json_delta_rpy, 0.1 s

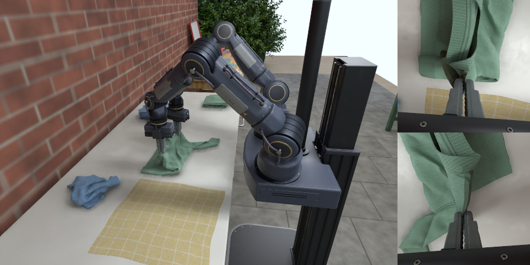R 496 -136 892, 0 0 -100, 95 -31 0, 2. L 515 57 906, 0 0 -100, -100 0 0, 3. Base. Camera 186 930 1457, 17 -87 -46, -98 -18 -3

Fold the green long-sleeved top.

{"right": {"position": {"x": -2.8, "y": 0.1, "z": 3.7}, "rotation": {"roll": 0.0, "pitch": -0.1, "yaw": 0.8}, "grip": 0.00}, "left": {"position": {"x": -3.7, "y": 0.4, "z": 3.5}, "grip": 0.01}}
